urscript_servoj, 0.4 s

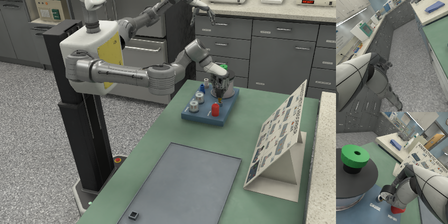R joints 88 27 -83 106 50 -92 105, 646 63 128, 5 -5 -100, 99 -13 5, 10, tips 15 31 133, 17 65 135, 7 49 67, -11 47 60. L joints -4 80 37 132 73 -100 50, 443 540 275, -1 -1 -100, -93 -36 1, 104, tips 9 10 133, 25 -112 135, 7 -113 135, -11 -113 131. Torso joints 695. Base. Camera 888 -1304 954, -29 77 -56, 95 31 -7
servoj([1.5437, 0.4750, -1.4498, 1.8461, 0.8744, -1.6128, 1.8312]) # right
rq_move(231) # right
set_thumb([0.015, 0.031, 0.133]) # right
set_index([0.017, 0.065, 0.135]) # right
set_middle([0.007, 0.049, 0.067]) # right
set_ring([-0.011, 0.047, 0.060]) # right
servoj([-0.0745, 1.3923, 0.6533, 2.2985, 1.2731, -1.7480, 0.8760]) # left
rq_move(0) # left
set_thumb([0.009, 0.010, 0.133]) # left
set_index([0.025, -0.112, 0.135]) # left
set_middle([0.007, -0.113, 0.135]) # left
set_ring([-0.011, -0.113, 0.131]) # left
set_torso([0.695])
set_base([0.000, 0.000, 0.0000])

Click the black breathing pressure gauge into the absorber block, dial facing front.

servoj([1.5343, 0.4691, -1.4549, 1.8413, 0.8681, -1.6211, 1.8464]) # right
rq_move(255) # right
set_thumb([0.007, 0.060, 0.122]) # right
set_index([0.022, 0.039, 0.123]) # right
set_middle([0.007, 0.049, 0.068]) # right
set_ring([-0.011, 0.046, 0.061]) # right
set_base([0.000, 0.000, -0.0002])
